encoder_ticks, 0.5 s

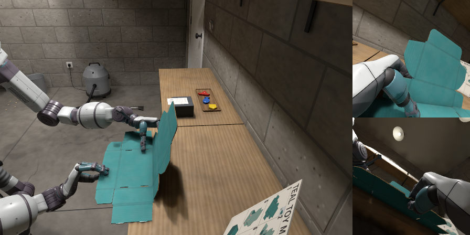R joints 25 38 -52 98 -113 -71 131, 617 -169 861, 100 -2 -1, 1 1 100, 0, tips 21 50 153, 29 67 154, 6 68 154. L joints 42 13 -23 87 51 -28 30, 837 -34 905, 28 -86 -43, -95 -17 -27, 64, tips 12 12 151, 30 -65 153, 6 -80 154. Torso joints 500. Base. Camera 834 -929 1568, 8 85 -51, 100 -9 1
2336,2476,1452,3165,766,1236,3533,0,21,50,153,29,67,154,6,68,154,2531,2191,1787,3040,2631,1735,2392,64,12,12,151,30,-65,153,6,-80,154,500,0,0,2048

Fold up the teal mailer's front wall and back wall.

2337,2475,1453,3163,768,1237,3533,1,25,79,140,29,50,146,6,58,149,2500,2181,1776,3035,2588,1830,2384,65,8,12,150,29,-68,154,6,-80,154,500,0,0,2048
